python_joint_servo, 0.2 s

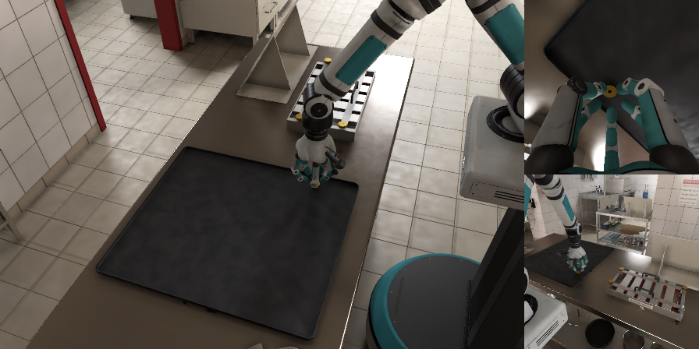R joints -19 32 113 -1 35 19, 522 154 48, 0 -1 -100, 100 0 0, 34, tips 0 -25 147, 24 -8 147, 15 20 146, -15 20 146, -24 -8 147. Torso joints 742. Base. Camera 296 1046 933, 28 -66 -69, -93 -36 -4
arm.servo_j([-0.324, 0.559, 1.966, -0.011, 0.616, 0.334])
arm.gripper.move(0.034)
arm.move_thumb(0.000, -0.025, 0.147)
arm.move_index(0.024, -0.008, 0.147)
arm.move_middle(0.015, 0.020, 0.146)
arm.move_ring(-0.015, 0.020, 0.146)
arm.move_little(-0.024, -0.008, 0.147)
torso.move(0.742)
base.move(0.000, 0.000, 0.000)

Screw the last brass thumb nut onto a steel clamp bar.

arm.servo_j([-0.323, 0.569, 1.977, -0.004, 0.588, 0.311])
arm.move_thumb(0.000, -0.025, 0.146)
arm.move_index(0.023, -0.007, 0.147)
arm.move_middle(0.014, 0.020, 0.147)
